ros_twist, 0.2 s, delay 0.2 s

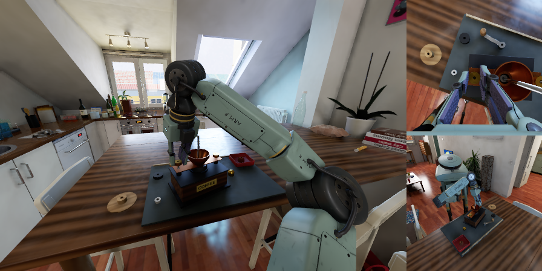R 604 186 143, 23 24 -94, 73 -68 0, 23. Base. Head 13 19. Camera 247 21 352, 92 21 -32, 22 -97 0

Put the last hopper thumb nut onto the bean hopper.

twist: {linear: {x: -0.001, y: 0.000, z: -0.023}, angular: {x: -0.01, y: 0.00, z: 0.04}}
gripper: {position: 0.038}
cmd_vel: {linear: {x: 0.000, y: 0.000}, angular: {z: 0.00}}
head: {pan: 0.00, tilt: 0.00}
